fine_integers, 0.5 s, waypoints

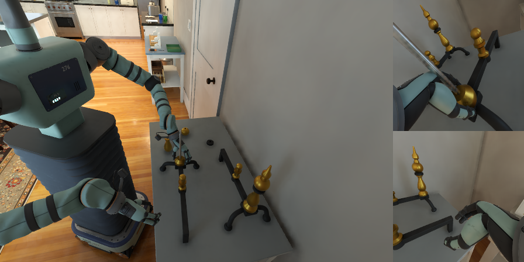R 494 -199 949, 32 55 -77, 86 -50 0, 44, tips 13 11 105, 18 67 106, 3 68 106. L 485 108 863, -1 -24 -97, -98 19 -4, 52, tips 15 -7 105, 18 -71 105, 4 -71 105. Base. Camera 678 -449 1552, -17 75 -64, 96 27 6
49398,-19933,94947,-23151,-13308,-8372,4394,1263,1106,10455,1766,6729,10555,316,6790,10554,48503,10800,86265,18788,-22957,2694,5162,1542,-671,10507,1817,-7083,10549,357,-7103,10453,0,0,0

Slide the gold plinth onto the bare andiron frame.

49400,-19936,94948,-23145,-13303,-8377,4414,1283,1114,10457,1762,6739,10554,320,6795,10550,48582,11037,86157,18579,-23313,2487,7261,1383,595,10403,1839,-8280,10546,356,-8259,10550,4,-13,-2
